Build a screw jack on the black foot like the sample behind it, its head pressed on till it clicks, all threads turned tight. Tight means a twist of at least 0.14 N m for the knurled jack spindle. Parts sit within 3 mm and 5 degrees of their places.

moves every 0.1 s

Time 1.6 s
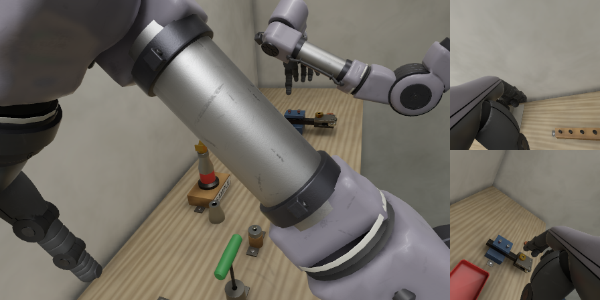C529 R541572463499600501546500589096t515488623i526605624m505606625r484606622l460602603e591563402 L452545286499600501599501514096t515512623i526395624m505394625r484394622l460398603e534552278

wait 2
Lr501511501l500502501
Lr504542494l505524507
Lr505563467l511553495
Lr503550447l512560467
Lr501522458l507538454
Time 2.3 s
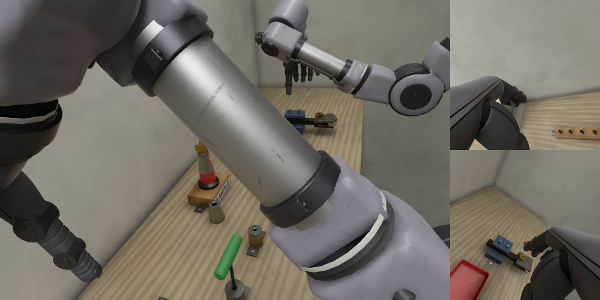C529 R541572463499600501546500589096t515488623i526605624m505606625r484606622l460602603e591563402 L452545287499600501599501514096t515512623i526395624m505394625r489457590l472452597e534552278

Lr500504480l501510466
Lr500501493l499498485
Lr500500495l500499494
Lr500499496
Rr501490501l500498501
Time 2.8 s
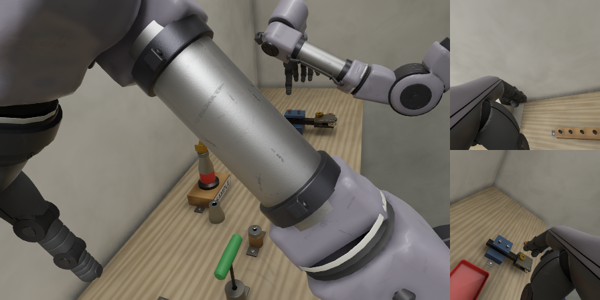C529 R541572463499600501546500589096t515488623i526605624m505606625r484606622l460602603e591563402 L452545287499600501599501514096t515512623i526395624m505394625r489461567l473462561e534552278

Rr504458494l505476507 Ll500500499
Rr505437467l511447495
Rr503450447l512440467
Rr501478458l507462454
Rr500496480l501490466
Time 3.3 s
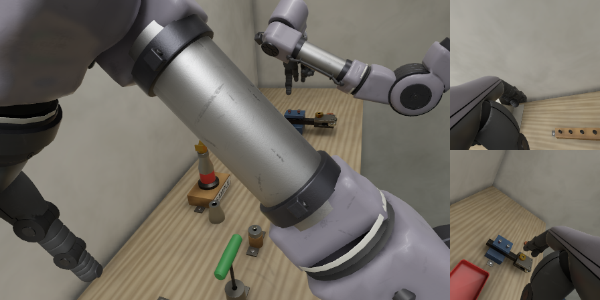C529 R541572463499600501546500589096t515488623i526605624m505606625r489540575l474536576e591563402 L452545287499600501599501514096t515512623i526395624m505394625r489460566l473462560e534552278

Rr500499493l499502485
Rr500500495l500501494
Rr500501496 B498497499
B492489495
Rl500500499 B484478491
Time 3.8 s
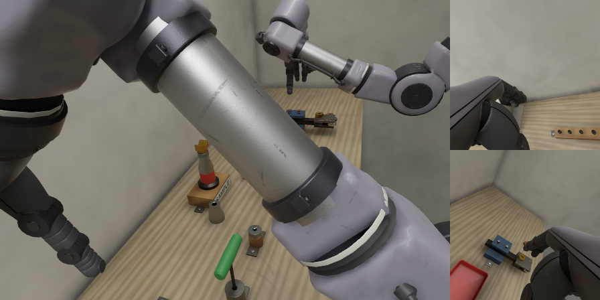C529 R543572464499600501546500589096t515488623i526605624m505606625r489540566l473537560e593563403 L453544288499600501599501514096t515512623i526395624m505394625r489460566l473462560e536552280

B477468487
B471459483
B466454481
B464452480
B464451479
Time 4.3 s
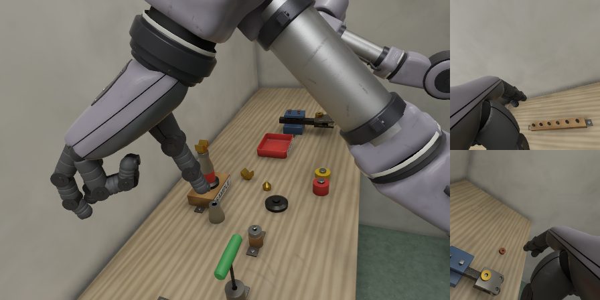C529 R576572484499600501552500585096t515488623i526605624m505606625r489540566l473538560e622563419 L475545314499600501600501507096t515512623i526395624m505394625r489460566l473462560e557552300

B465453480
B468456482
B473463485
B479472488
B487482492
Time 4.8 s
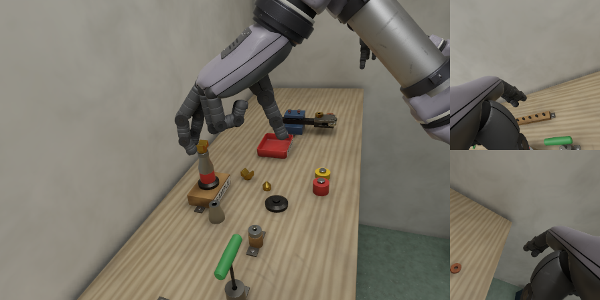C529 R610572501499600501557500582096t515488623i526605624m505606625r489540566l473538560e651563434 L498545338499600501600501501096t515512623i526395624m505394625r489460566l473462560e578552319

B494492496
hold
hold
hold
hold
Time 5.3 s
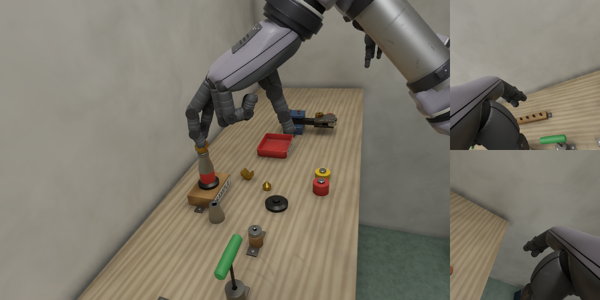C529 R613572502499600501558500582096t515488623i526605624m505606625r489540566l473538560e654563435 L500545340499600501600501500096t515512623i526395624m505394625r489460566l473462560e580552320

hold
R495498496499496503500t500501500i500499500m500499500 L504502506499505502500t500499500i500501500m500501500
R489496492498491506500t500504501i500496501m500495500 L509505514499512503500t500496501i500504501m500505500
R483494486497486510500t500508501i499493501m500492500 L516510523498519505500t500492501i499507501m500508500
R477493482495481513500t500510501i499491501m500490500 L519511529498524507500t500490501i499509501m500510500
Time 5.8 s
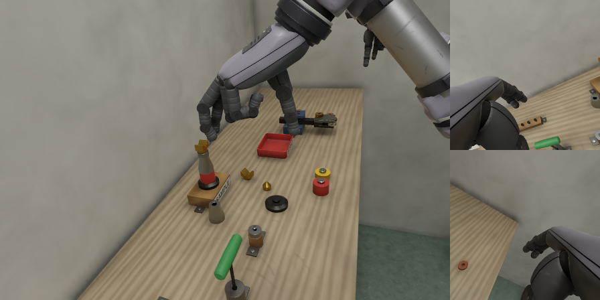C529 R608571499490599498547507588095t515492624i525601625m505602625r489540566l473538560e654563432 L504547345494600500598506484094t515508624i525399625m505399625r489460566l473462560e584556321

R475492480494479515500t500511500i499490500m500489500 L522513533498527508500t500489500i499510500m500511500
R473491479494478516500t500510500i499490500m500489500 L522513534498528508500t500498500i500504500m500501500
R472491480495478516500t500512501i500495500m500494500r500500499l500500499 L523513533498528508500t500486501i500505500m500506500r500500499l500500499
R472491480495478516500t500503500i500501500m500499500r500501500l500500499 L522513533498528508500t500497500i500500499m500502500r500499500l500500499
R471491479494477517500t500501500i500499500m500499500r500500501l500500501 L522514534498529508500t500497500i500504500m500505500r500500501l500500501
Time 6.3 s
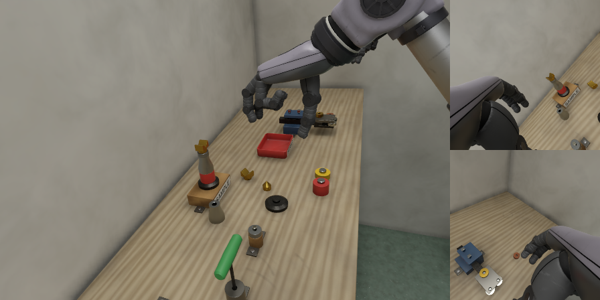C529 R592566487467592480503523597066t515508625i524590626m505589625r489540566l473538559e654565428 L516554363479598502575518437068t515493625i524409626m505409625r489460566l473462559e597566324

R471492480494477516500t500510499i500495500m500494499r500500499l500500499 L522514534498529508500t500490499i500506500m500506499r500500499l500500499
R472492480494477516500t501528497i499486500m500486498r500500497l500500498 L522513534498528508500t501471496i499515500m500515498r500500497l500500498
R471491480494477517500t500497500i500500499m500500501r500499500l500500501 L522513534497528508500t500499500i500501500m500502500r500500499l500500501
R471492480494478517500t500490500i500501499m500502501r500500501l500500501 L522513533497529508500t500512500i500495500m500496501r500500501l500500501
R471493481494478516500t499483501i501506500m500507501r500500502 L522514532498529508500m500492501r500500502
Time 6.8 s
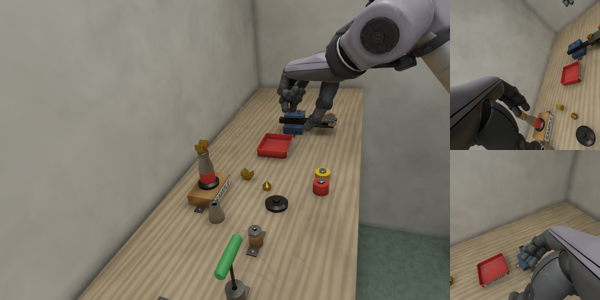C529 R575561476455576454455525586056t515513625i524585625m505584626r489540565l473537559e657566432 L528561382467594512528522407056t515486624i524415626m505415625r489460565l473463559e607571331

R471493481494478516500 L521514532498528508500
R469492480494477516500t500497500 L522514534498529508500
R469492480494478516500m500501500 L521513533497529507500
R469492481494478516500 L520513532497528507500
R471492482494479516500 L520512532498527508500
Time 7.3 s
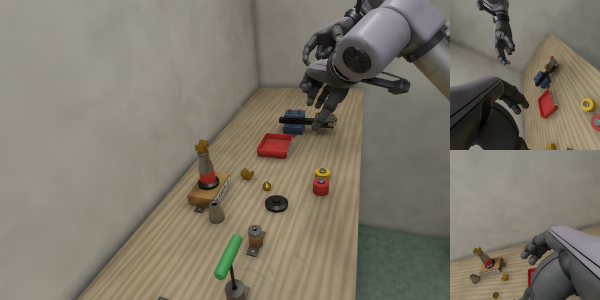C529 R558556464460558429418513556066t515507624i524587626m505587625r489540566l473538559e656562439 L541568400464589527473518405067t515494624i524412626m505412625r489460566l473462559e612570341

R474494484494482514500 L518511528498525507500
R479496487496486511500 L514509521498520505500
R486497492497490507500 L509506514499513503500
R494499497 L505503507500506502500
R499500500500499501500
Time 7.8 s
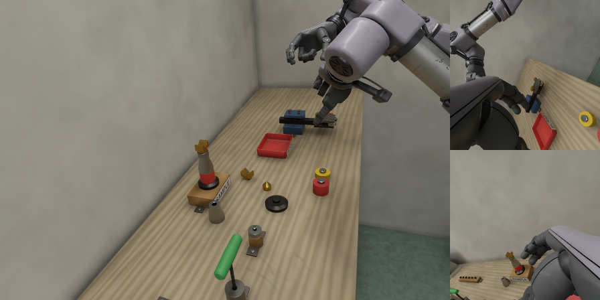C529 R549553458469547417406500535066t515507624i524587626m505587625r489540566l473538559e650556444 L548572410465586537444512418067t515494624i524412626m505412625r489460566l473462559e614568348

R500501500
hold
hold
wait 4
R500501500 L499502500
R500505500e500506500 L499506500e499505500
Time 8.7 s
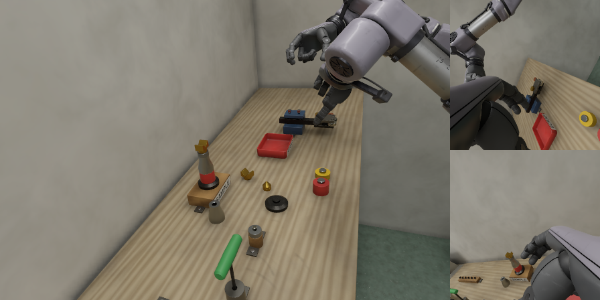C529 R549553458469547417406500535066t515507624i524587626m505587625r489540566l473538559e650556444 L548572410465586537444512418067t515494624i524412626m505412625r489460566l473462559e614568348

R500512500e500512500 L500512499e499512500
R500518500e500518500 L501517499e499518500
R500522500e500521500 L500522500e500520500
R500527500e501523500 L500527500e501522499
R500524500e501521500 L500524500e501521500
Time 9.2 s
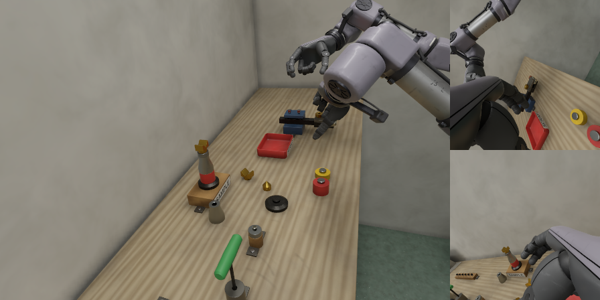C529 R549564458469547417406500535066t515507624i524587626m505587625r489540566l473538559e651566443 L548583410465586537444512418067t515494624i524412626m505412625r489460566l473462559e614577348

R500521500e500521500 L500521500e500520501
R500518500e500520500 L500519501500500500500e499519501
R500520500e500520500 L500520500e500519501
R500519500e500520500 L500519500e499519500
R500519500e500520500 L500519500e499520500
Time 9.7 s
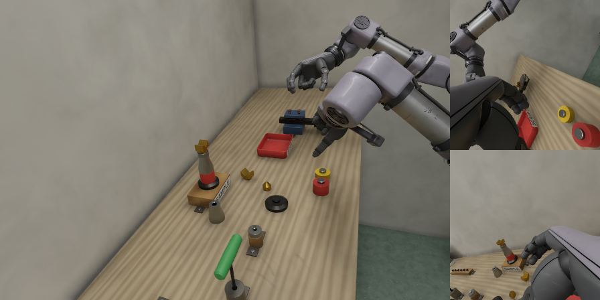C529 R549575458469547417406500535066t515507624i524587626m505587625r489540566l473538559e651577443 L548594410466587536444512418067t515494624i524412626m505412625r489460566l473462559e615588348

R500519500e500520500 L500519500e500520500
R500520500e500520500 L500520500e500520500
R500521500e500521500 L500521500e500521500
R500520500e500521500 L500520500e499521500
R500520500e500521500 L500520500e499521500
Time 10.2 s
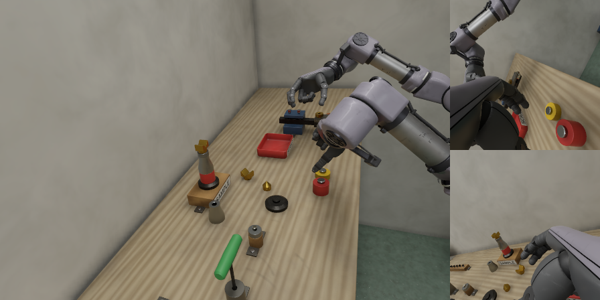C529 R549586458469547417406500535066t515507624i524587626m505587625r489540566l473538559e651588443 L548606410466587536444512418067t515494624i524412626m505412625r489460566l473462559e615600348

R500520500e500520500 L500520500e500520500
R500518500e500520500 L500518500e499519501
R500513500e499518501 L500513500e498518502
R500506500e499510501 L500506500e498510502
hold
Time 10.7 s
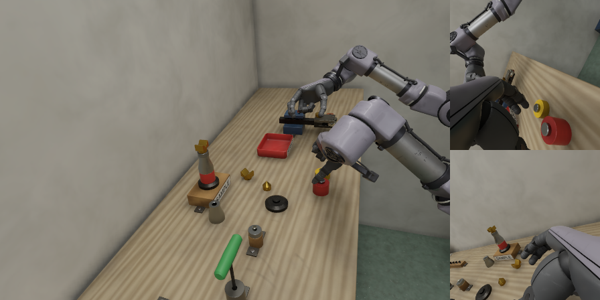C529 R549594458469547417406500535066t515507624i524587626m505587625r489540566l473538559e650597444 L548613410465586536444512418067t515494624i524412626m505412625r489460566l473462559e614609348

hold
hold
hold
L500502500t500498500
L501508499t500494500i500503500m500504500
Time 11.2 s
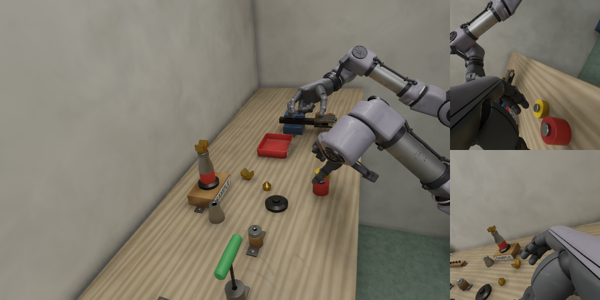C529 R549594458469547417406500535066t515507624i524587626m505587625r489540566l473538559e650597443 L548614410465586536444512418067t515494624i524412626m505412625r489460566l473462559e614609348

L502514499t500493500i500504500m500505500
L502516499t500494500i500504500m500505500
L501515500t500495500i500504500m500505500
L500515500t500496500i500505500m500505500
L500514500t500496500i500505500m500505500
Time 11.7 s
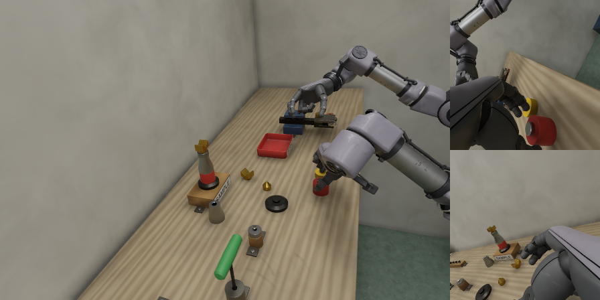C529 R549594458469547417406500535066t515507624i524587626m505587625r489540566l473538559e650597443 L548621410466587536444512418051t515485624i524418626m505419625r489460566l473462559e617611346

L500512499t500496500i500505500m500505500
L500511500i500505500m500505500
L500507500t500497500i500505500m500505500
Lt500497500i499505500m500505500
Lt500497500i499506500m500505500
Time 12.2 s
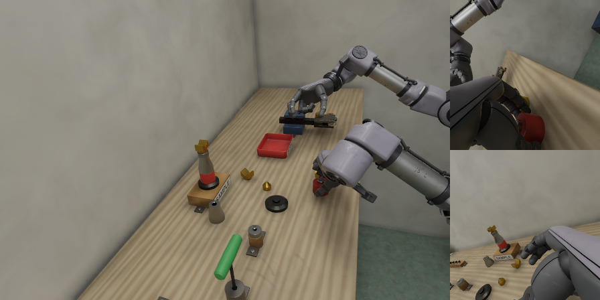C529 R549594458469547417406500535066t515507624i524587626m505587625r489540566l473538559e650597443 L548626409465586536444512418040t515481624i523426626m505426625r489460566l473462559e618612345

Lt500501500i499506500m500500499
Li500501500m500501500
Lt500490499i500504499m500505499r500500499l500500499
Lt501479496i499508498m500510498r500500497l500500497
Lm500509497
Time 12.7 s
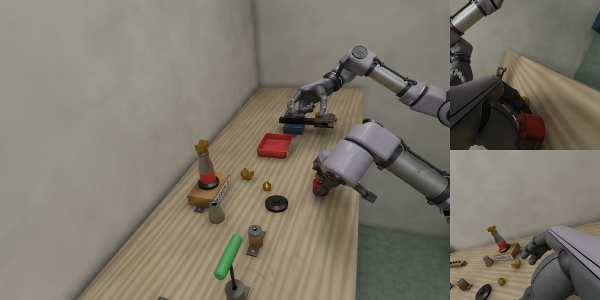C529 R549594458469547417406500535066t515507624i524587626m505587625r489540566l473538559e650597443 L548626409465586536444512418036t515480624i523429625m505428625r489460565l473462558e618612345

L500499500t502481496i499510498m500510497r500500497l500500498
L498492500m500511497r500500497l500500498
L493484498500498500500l500500498
L479481494500493500500t502478495i499510498r500500497l500500498
L466483489500488500500t502475493i499511497m500512496l500499498
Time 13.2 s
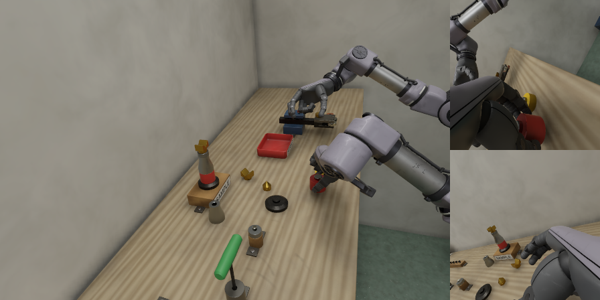C529 R549594458469547417406500535066t515507624i524587626m505587625r489540566l473538559e650597443 L546622409465587535446512417035t516480624i523430625m505429625r489460561l473462555e614611345

R499500500 L456486485500485500500t502473492i499513496m500513495r500499497l500499498
L453488484500485500500l500499498
L455491485500486501500i499513497r500499498l500499498
L461494487500487501500r500499498
L475502492500491501500
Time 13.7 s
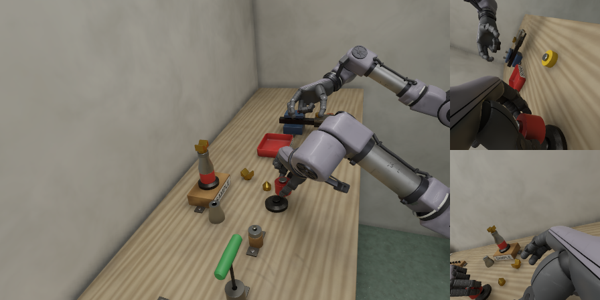C529 R549594458469547417406500535066t515507624i524587626m505587625r489540566l473538559e650597443 L522616402457587525470512405034t516479624i523430625m505429625r488459557l472461552e600605339

L489508496500496501500
L498507499
hold
hold
hold
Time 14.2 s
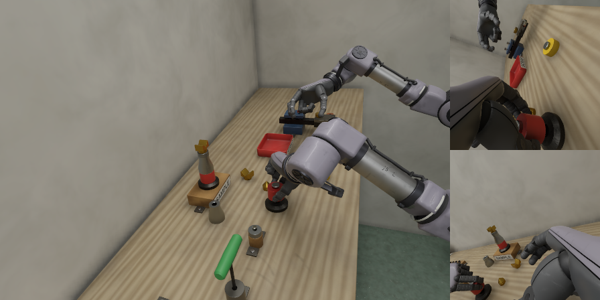C529 R549594458469547417406500535066t515507624i524587626m505587625r489540566l473538559e650597444 L517618400455587522475512404034t516479624i523430625m505429625r488458556l472461551e600605338

L500502500
L500505501501500500500
L500506501
L500505500
L500505500
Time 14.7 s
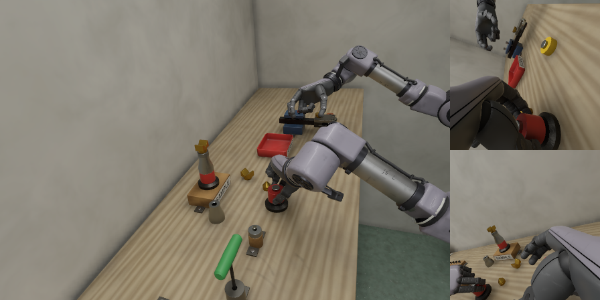C529 R549594458469547417406500535066t515507624i524587626m505587625r489540566l473538559e650597444 L517621400455586523475513404034t516479624i523430625m505429625r488458556l472461551e600606338

L500505500
L500503500
hold
hold
hold
